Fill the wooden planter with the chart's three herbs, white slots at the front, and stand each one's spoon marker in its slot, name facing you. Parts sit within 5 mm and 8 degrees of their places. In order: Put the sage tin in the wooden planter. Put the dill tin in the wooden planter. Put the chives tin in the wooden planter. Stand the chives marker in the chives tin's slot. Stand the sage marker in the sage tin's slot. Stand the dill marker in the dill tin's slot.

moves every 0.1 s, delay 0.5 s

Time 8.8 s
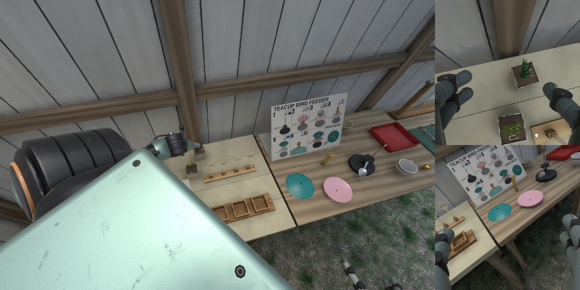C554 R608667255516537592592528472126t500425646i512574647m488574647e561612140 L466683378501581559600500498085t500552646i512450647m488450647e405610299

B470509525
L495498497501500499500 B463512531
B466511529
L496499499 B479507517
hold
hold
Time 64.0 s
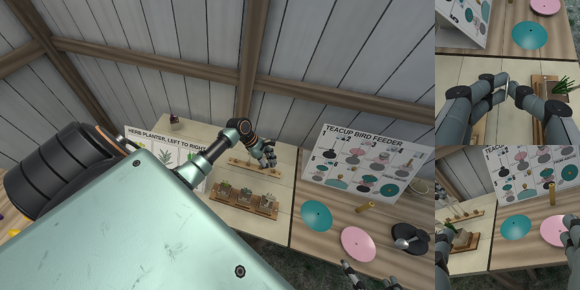C554 R608667255516537592592528473126t500425646i512574647m488574647e560612140 L554676346564574480469501405000t500506645i512494647m488493646e462635296

L471497497t500477486i500521489
L483499503
hold
hold
hold
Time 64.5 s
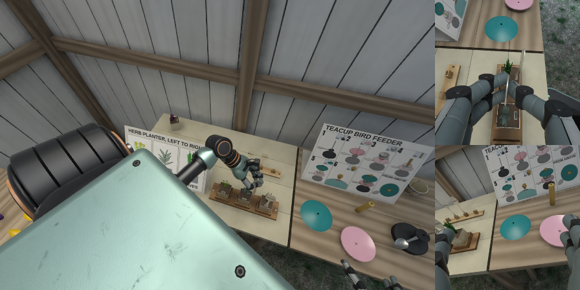C554 R608667255516537592592529473126t500425646i512574647m488574647e560612141 L534672325564574480469501405000t500506645i512494647m488493646e438634283

hold
L499499500
hold
L498500501
hold
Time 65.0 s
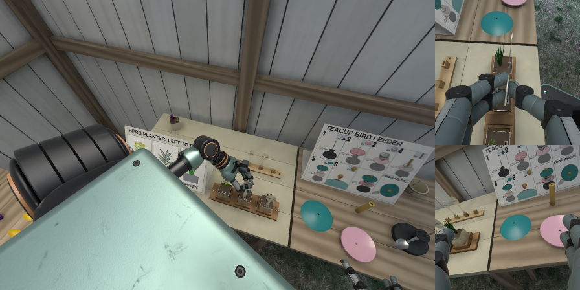C554 R608667255516537592592529472126t500425646i512574647m488574647e560612140 L530672325564574480469500405000t500506645i512495646m488493646e433631284

L499500500
hold
hold
L500500499
L501501497
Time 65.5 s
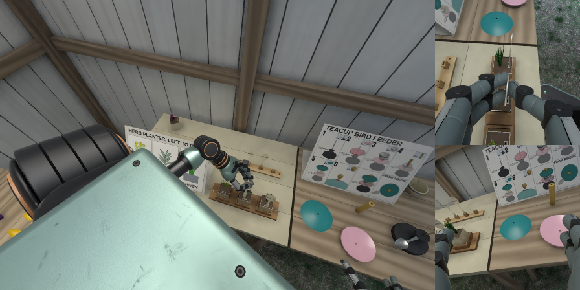C554 R608667255516537592592529472126t500425646i512574647m488574647e560612140 L529672325564574479469500405000t500506645i512495646m488493646e432631285

L502502496
L502503496
L501504497
L499505498
L499505499
L499505500
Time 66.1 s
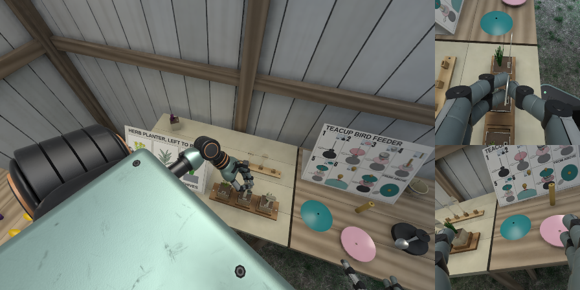C554 R608667255516537592592528472126t500425646i512574647m488574647e560612140 L530672324564574479469500405000t500506645i512495646m488493646e434632283

L499505500
L499505500
L500505499
L500505499
L499505500
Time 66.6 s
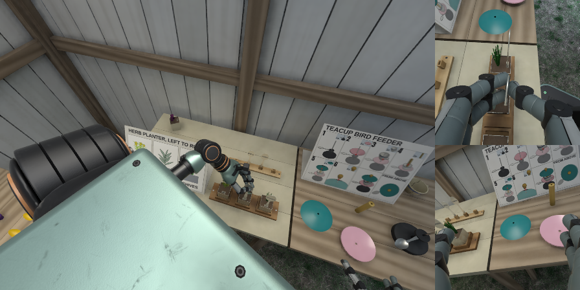C554 R608667255516537592592529473126t500425646i512574647m488574647e560612140 L530675324564574479469500405000t500506645i512495646m488493646e435632282

L499505500
L499505500
L499505499
L499505499
L499506499
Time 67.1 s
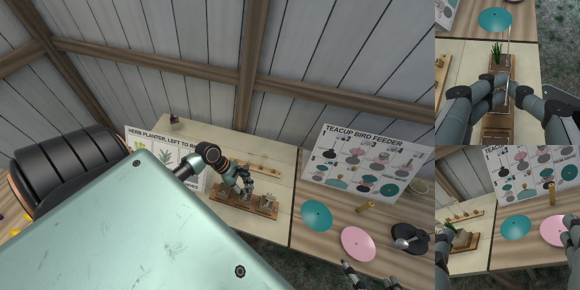C554 R608667255516537592592529473126t500425646i512574647m488574647e560612140 L530678324564574479469500405000t500506645i512495646m488493646e435633281

L500505500
L500505500
L499505500
L499505500
L499504499
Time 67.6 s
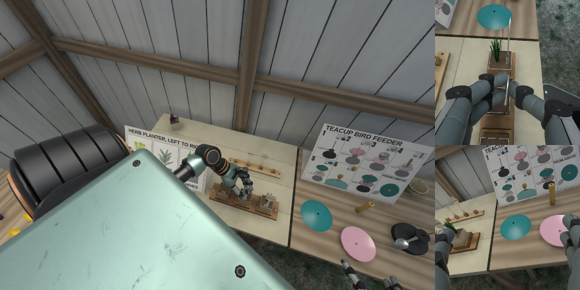C554 R608667255516537592592529472126t500425646i512574647m488574647e560612140 L530681324564574479469500405000t500506645i512495646m488493646e436633280

hold
hold
Lt500478487i500522488
hold
L499500500t500488494i500511495m500509496
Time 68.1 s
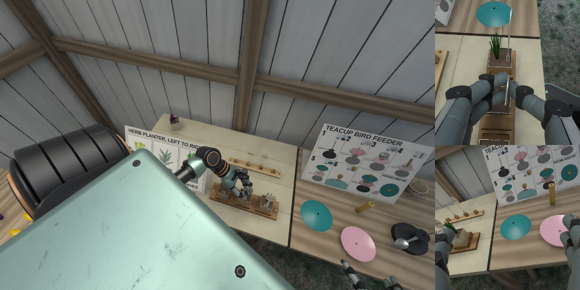C554 R608667255516537592592529473126t500425646i512574647m488574647e560612140 L531684324564574480469501405000t500506645i512495646m488493646e437633280

Lt500499500i500500501m500501500
Lt500501500i500499500m500499500
L499500500t500502500i500497500m500497500
Lt500503499i500497499m500496499
L499499500t500508500i500491500m500492500
L495494501t500513500i500487500m500488501
L488485504m500491501
L480482510500501499500
L473485519500502498500
L475493531500502498500t500502500i500498500m500498500
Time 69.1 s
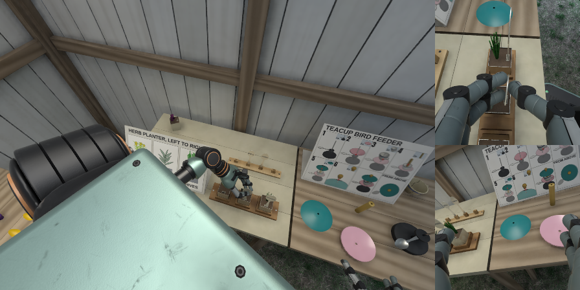C554 R608667255516537592592529472126t500425646i512574647m488574647e560612140 L530684324564574479469500405005t500511645i512490647m488488646e437633280

L484500543500501498500
L497502551t500503500i500497500m500497500
L506499554501499500500
L513497552t500503500i500497500m500497500
L517496552501499501500
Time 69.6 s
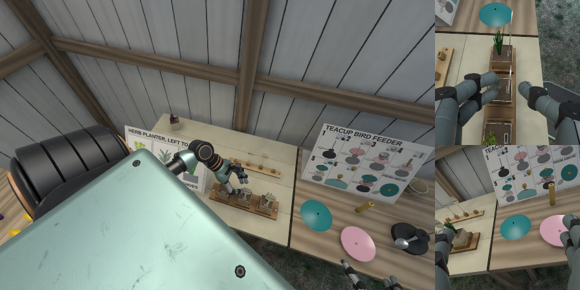C554 R608667255516537592592529473126t500425646i512574647m488574647e561612140 L521678332565573478467501406026t500522645i512479647m488479647e424626292

L518499550500498502500t500503500i500497500m500497500
L518504548
L517509541500499502500
L513513530
L508511517
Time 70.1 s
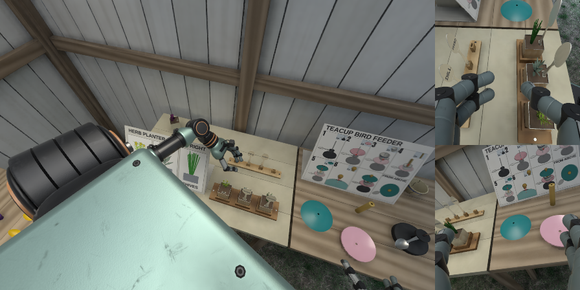C554 R608667255516537591592528472126t500425646i512574647m488574647e560612140 L523678356565573479467502405033t500526645i512475647m488476647e436626310

L502505506
hold
hold
hold
hold
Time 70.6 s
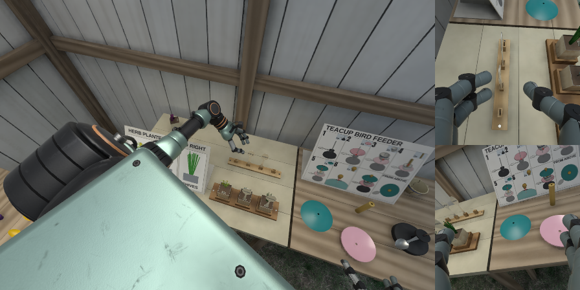C554 R608667255516537591592529472126t500425646i512574647m488574647e560612139 L531683378564574479469500405038t500528645i512473647m488473647e456623321

hold
L501499499
hold
hold
hold
